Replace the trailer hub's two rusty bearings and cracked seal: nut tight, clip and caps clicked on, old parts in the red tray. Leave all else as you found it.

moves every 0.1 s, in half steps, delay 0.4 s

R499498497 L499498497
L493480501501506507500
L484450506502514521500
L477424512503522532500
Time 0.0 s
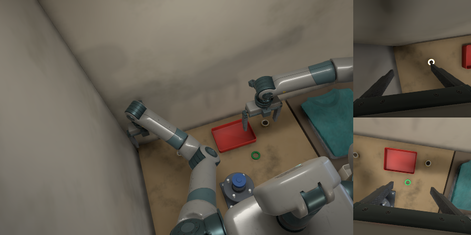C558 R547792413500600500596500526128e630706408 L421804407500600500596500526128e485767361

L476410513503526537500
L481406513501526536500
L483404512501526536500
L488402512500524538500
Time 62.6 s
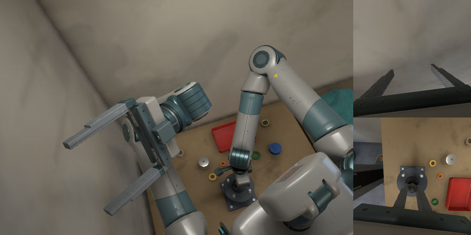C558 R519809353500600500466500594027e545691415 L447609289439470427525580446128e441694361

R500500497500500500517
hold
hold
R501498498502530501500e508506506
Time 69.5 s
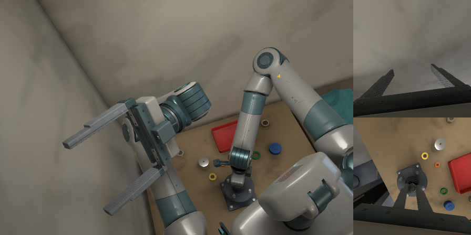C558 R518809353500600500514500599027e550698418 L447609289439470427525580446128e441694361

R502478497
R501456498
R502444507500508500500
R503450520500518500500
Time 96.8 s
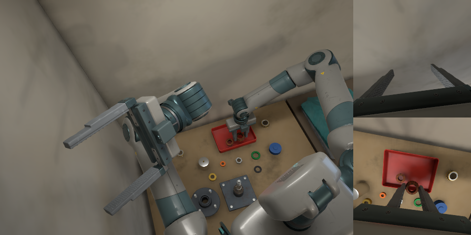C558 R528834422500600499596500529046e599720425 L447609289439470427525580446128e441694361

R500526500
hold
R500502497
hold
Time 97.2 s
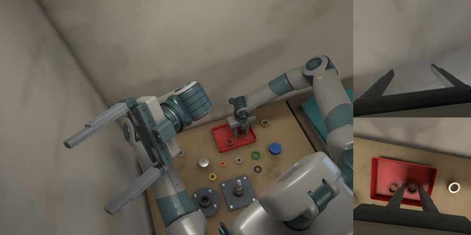C558 R529843428500600500596500530046e598726424 L447609289439470427525580446128e441694361

hold
hold
R500500497500500500515
hold
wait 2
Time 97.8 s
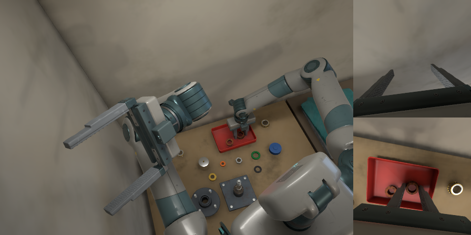C558 R529845428500600500596500529046e597727424 L447609289439470427525580446128e441694361

R500494497
R500478497
R499460494
R498444483e505464506
R495436464e502460507
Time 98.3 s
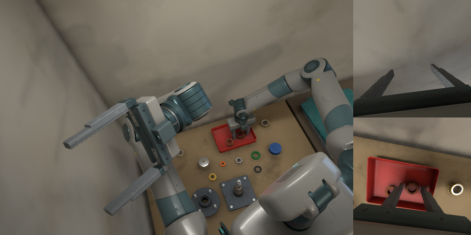C558 R529845428500600500596500529061e597727424 L447609289439470427525580446128e441694361

R492430434
R487426410
R486426395500502500500
R484428388
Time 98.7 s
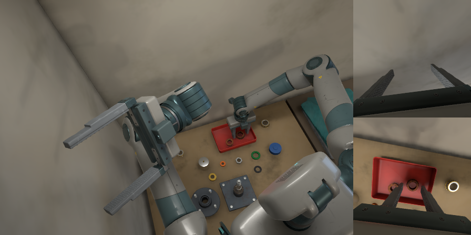C558 R529837426500600500596500529061e599722425 L447609289439470427525580446128e441694361

R484432385498502499500
R485436384e462476504
R484438381e450478503
R484438381
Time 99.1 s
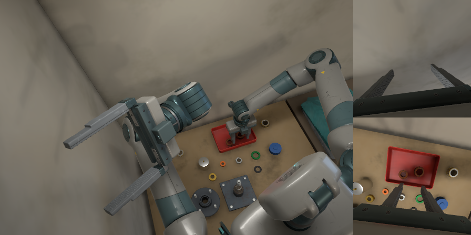C558 R526825409499600501596500529061e599716426 L447609289439470427525580446128e441694360

R484442378498502499500
R486444379
R484448378
R486450379500502500500
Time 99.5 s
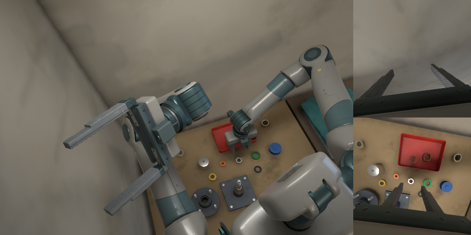C558 R523814389500600501596500528061e591712426 L447609289439470427525580446128e441694360

R485460386e405502484
R487470398e409504482
R490494420e428514483
R494520445
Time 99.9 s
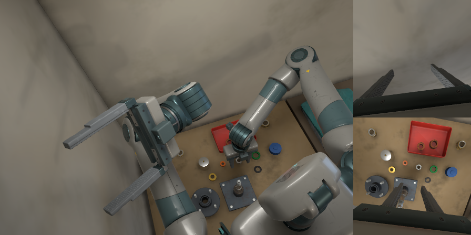C558 R521805369500600501596500527061e577711425 L447609289439470427525580446128e441694361

R499554472
R500580487
R501598496
R501602498
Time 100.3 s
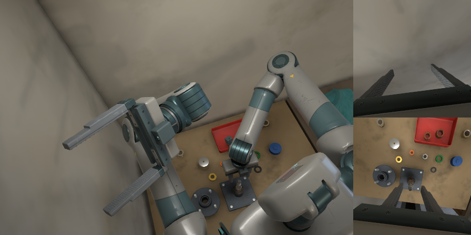C558 R519803354500600501596500527061e563714422 L447609289439470427525580446128e441694361

R501598498
R501588498e512560487
R501570498e508544489
R503548500e506528492
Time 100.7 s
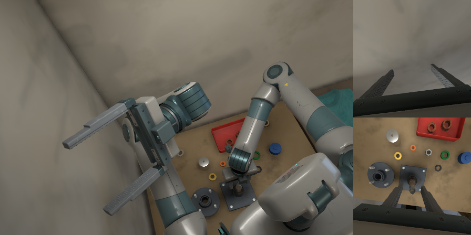C558 R518818353500600500596500526061e563726420 L447609289439470427525580446128e441694361

R501526498
hold
hold
hold
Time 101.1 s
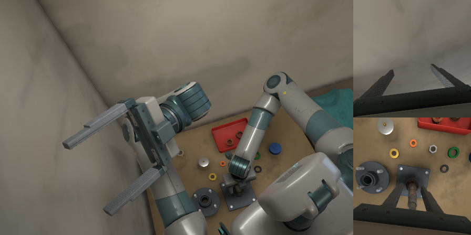C558 R519832353500600500596500527061e564736417 L447609289439470427525580446128e441694361

R501500498500500500460
R501500498500500500460
R501500498500500500460
R501498498500500500490
R501494498500500500490
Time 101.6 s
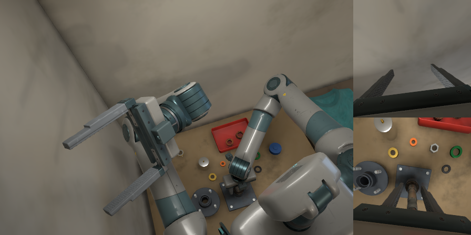C558 R519833353500600500596500527061e564736417 L447609289439470427525580446128e441694361

R501476498500500500490
R500452497
R500424497
R500404497
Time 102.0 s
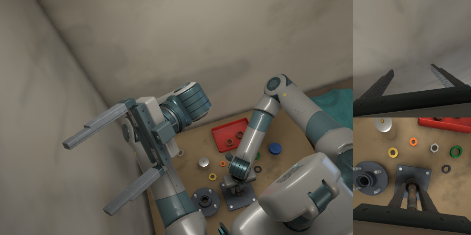C558 R519833353500600500596500527044e564736417 L447609289439470427525580446128e441694360

R501392498
R501390498e494414515
R501398498e495416514
R500412503e498426509
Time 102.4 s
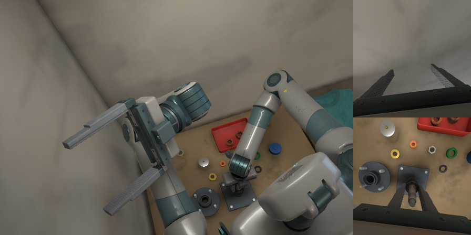C558 R518822353500600500596500527044e563729419 L447609289439470427525580446128e441694360

R498442523e520442513
R494472551
R492506584
R491528608
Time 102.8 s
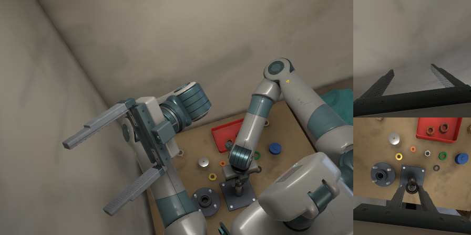C558 R518804353500600500596500527044e562715421 L447609289439470427525580446128e441694361

R490544620
R489550624
R489554622e555510506
R487556620e546512505
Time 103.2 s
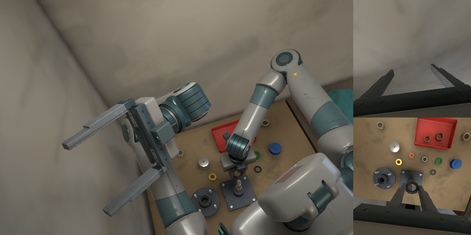C558 R517803365500600500596500527044e572710424 L447609289439470427525580446128e441694360

R488558619e532518501
R488560619e523524500
R490562617e514528498
R487564618e505532496
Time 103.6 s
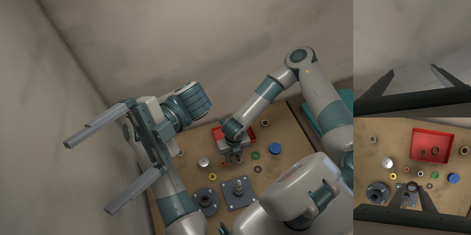C558 R515812387500600499596500527044e583712426 L447609289439470427525580446128e441694361

R488566616e496536495
R489570612
R489568602502498501500
R490566587
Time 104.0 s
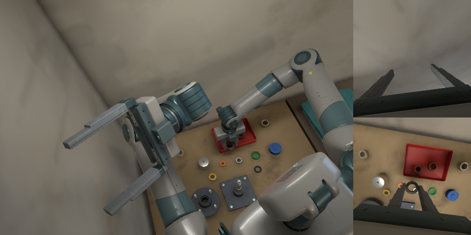C558 R513823408500600499596500527044e586716425 L447609289439470427525580446128e441694361

R492558564
R494550541
R497540518
R498532506
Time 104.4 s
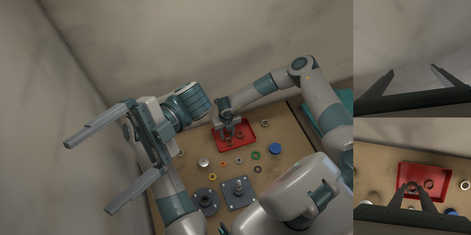C558 R511836426500600499596500527044e584724424 L447609289439470427525580446128e441694361

R500520497
hold
R500500497
hold
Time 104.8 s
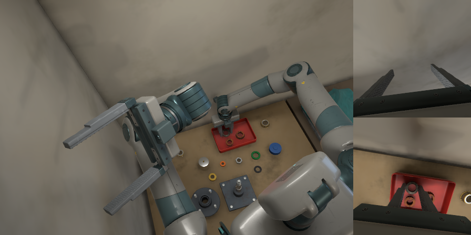C558 R510844432500600500596500528044e581730423 L447609289439470427525580446128e441694361

hold
R500500497500500500520
hold
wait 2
R501490498
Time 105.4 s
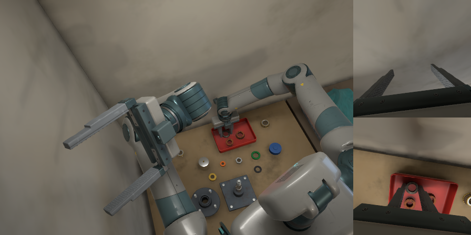C558 R510845432500600500596500528044e581730422 L447609289439470427525580446128e441694361

R502474497
R512458487
R530450467
R554456445500502500500
R574464428
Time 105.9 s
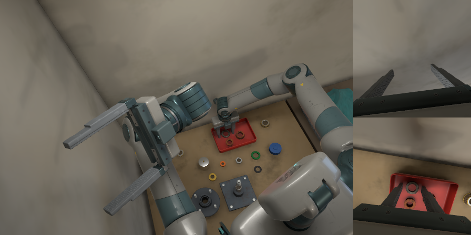C558 R510845432500600500596500528064e581730423 L447609289439470427525580446128e441694361

R585476416e574476505
R590486410
R590496410
R589502412
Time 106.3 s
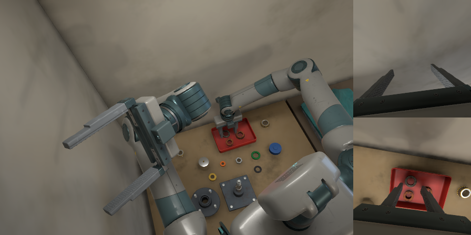C558 R516837426500600500596500527064e591724424 L447609289439470427525580446128e441694360

R581510418
R568518429500502500500
R552524444
R535526464
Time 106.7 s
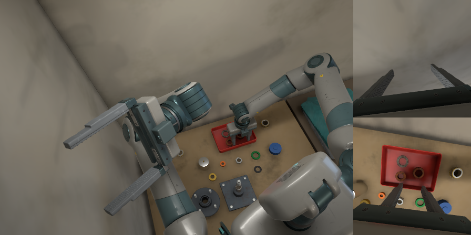C558 R532835411500600500596500527064e604722424 L447609289439470427525580446128e441694360

R517520480
R507512490
hold
hold
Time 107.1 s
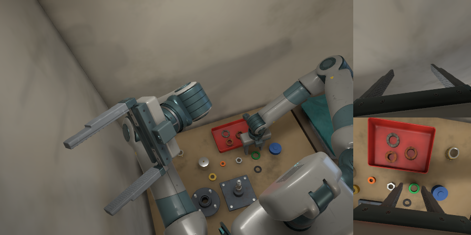C558 R543839400499600501597500526064e612726422 L447609289439470427525580446128e441694360

hold
R500510497e486502502
R500522500e484508501
R500528500e486514499
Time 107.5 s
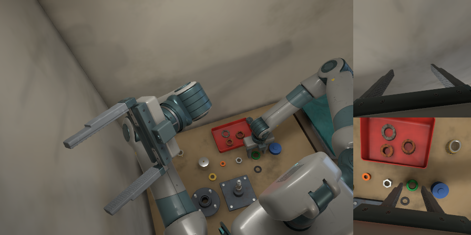C558 R545841399500600500597500526064e613728422 L447609289439470427525580446128e441694361

R500524500e490516497
R500514497e494512498
hold
hold
hold
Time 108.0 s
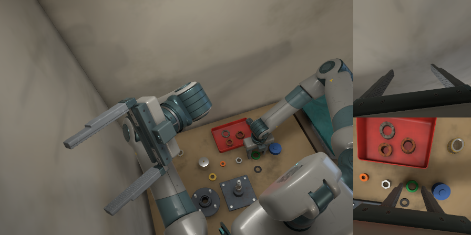C558 R545845399500600500597500526064e611729422 L447609289439470427525580446128e441694361

hold
hold
hold
R498498499
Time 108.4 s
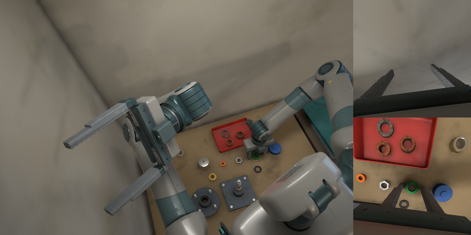C558 R545846399500600500597500526064e611730422 L447609289439470427525580446128e441694361

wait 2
R498498499500500500460
R498498499500500500460
R500498497500500500460
R500498497500500500490
R500486497500500500490
R498464496500500500490
R492434487
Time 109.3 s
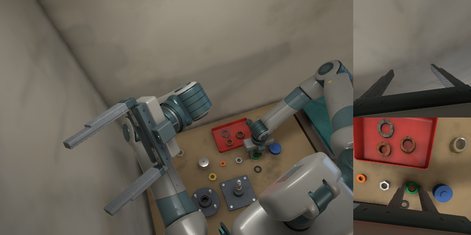C558 R545846399500600500597500526044e611730422 L447609289439470427525580446128e441694361

R486408469
R474394451
R465392434
R456398419e438456516
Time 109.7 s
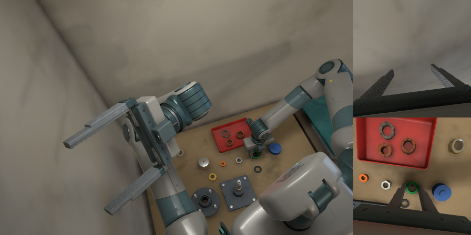C558 R544841399499600500597501526044e612727422 L447609289439470427525580446128e441694361

R450404413e418462513
R448412406
R446418402
R444424398
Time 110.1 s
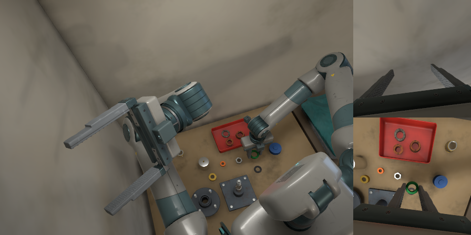C558 R539823389499600500597501526044e607720424 L447609289439470427525580446128e441694360

R442430394
R444442398
R448456406e379492482
R459476424
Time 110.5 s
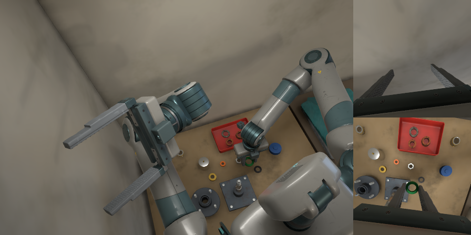C558 R530808373500600500597500526044e590715426 L447609289439470427525580446128e441694361

R471494446
R484506468
R492506484
hold
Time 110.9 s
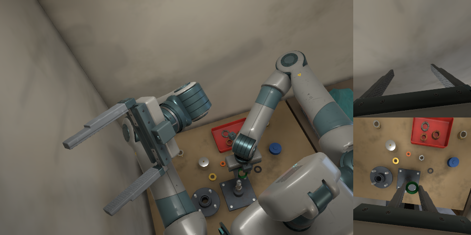C558 R520800357500600500597500526044e568714423 L447609289439470427525580446128e441694361

hold
hold
hold
hold
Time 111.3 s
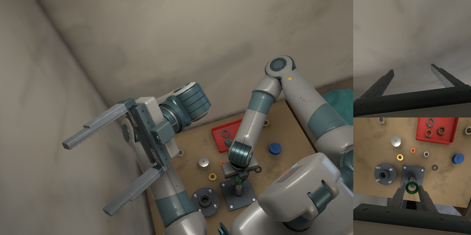C558 R518801353500600500597500526044e563716422 L447609289439470427525580446128e441694361

hold
R504500498
hold
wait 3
R501512498
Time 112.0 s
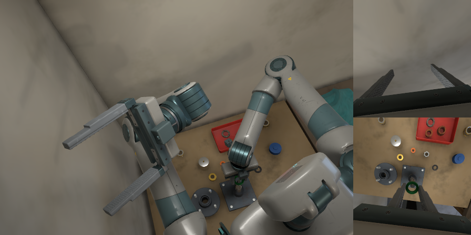C558 R518801353500600500597500526044e563716422 L447609289439470427525580446128e441694361

R501524498
R501542498
R501552498
R501558498
R501560498
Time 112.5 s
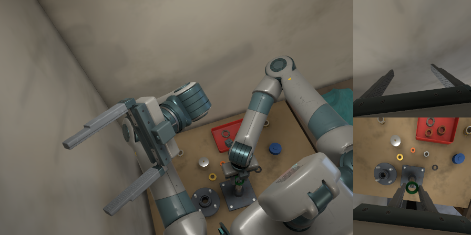C558 R519803353500600500597500526043e564718421 L447609289439470427525580446128e441694361

R501560498
R501560498
R501560498
R502560497e502532491
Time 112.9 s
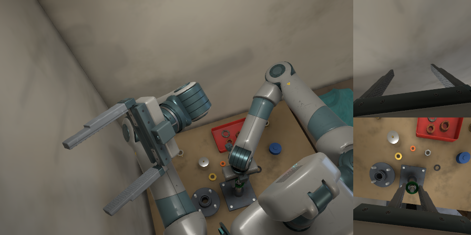C558 R518813353500600500597500526043e565725420 L447609289439470427525580446128e441694361

R501558498e503532490
R500554497
R500544497
R501534498
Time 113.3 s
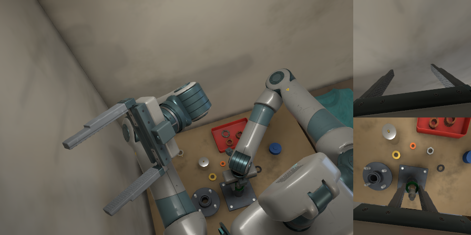C558 R519824353500600500597500526043e566733419 L447609289439470427525580446128e441694361

hold
hold
R501502498
hold
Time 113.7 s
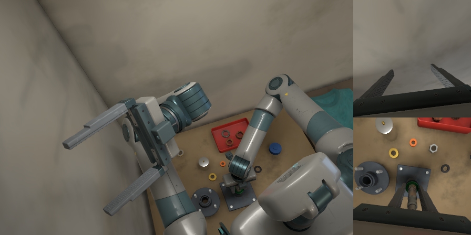C558 R519832353500600500597500526043e566738417 L447609289439470427525580446128e441694361

hold
R501502498501500498523
hold
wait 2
R501484498
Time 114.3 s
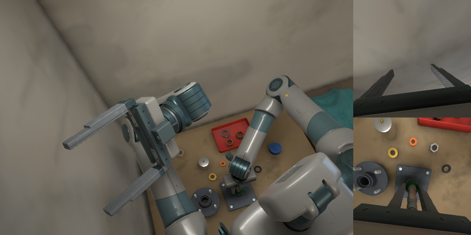C558 R519833353500600500597500526046e566739417 L447609289439470427525580446128e441694361

R501464498
R500432497
R500400497
R500380497
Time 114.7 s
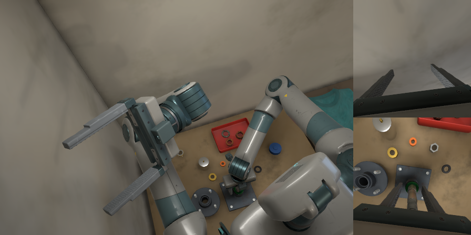C558 R519833353501600500597499526066e566739417 L447609289439470427525580446128e441694360

R501376498e492408521
R503390502e497412518
R506414509
R517446530
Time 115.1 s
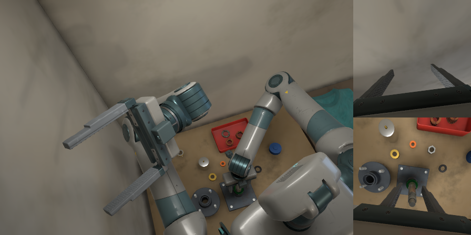C558 R519821353500600500597500526066e565729419 L447609289439470427525580446128e441694361

R532478561
R547504590
R556522609
R560532617e646486515
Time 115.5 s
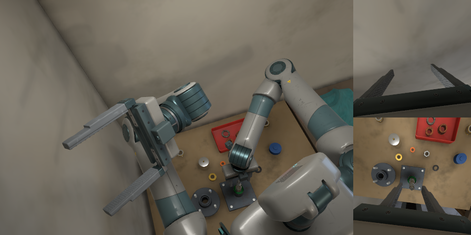C558 R519803354500600501597500526066e566716422 L447609289439470427525580446128e441694360

R561536618e641488506
R560538617500500500500e627486498
R558540616
R556544615
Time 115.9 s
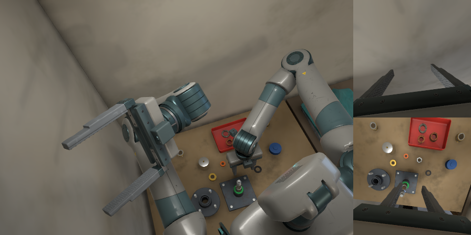C558 R527804369500600500597500526066e588713426 L447609289439470427525580446128e441694360

R558546616
R559546614
R559546614
R558548613e551506486
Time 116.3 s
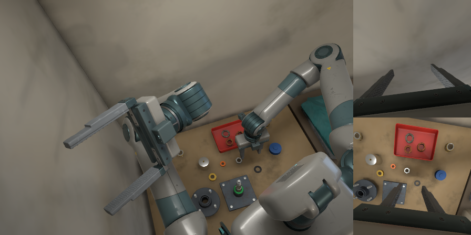C558 R537811390500600499597500526066e609711425 L447609289439470427525580446128e441694360

R555550614e538506489
R553552612
R554554611
R552554601
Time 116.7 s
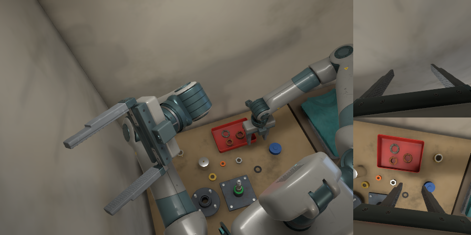C558 R547820411500600499597500526066e622712422 L447609289439470427525580446128e441694360

R546554589
R534548568
R521538546
R512526524
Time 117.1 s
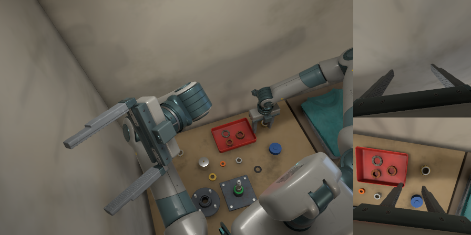C558 R557829431500600499597500526066e627715420 L447609289439470427525580446128e441694360

hold
hold
R500498497
hold
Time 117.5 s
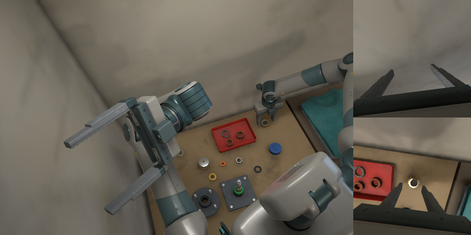C558 R563838442500600499597500526066e626719420 L447609289439470427525580446128e441694360

hold
hold
hold
R498496496
hold
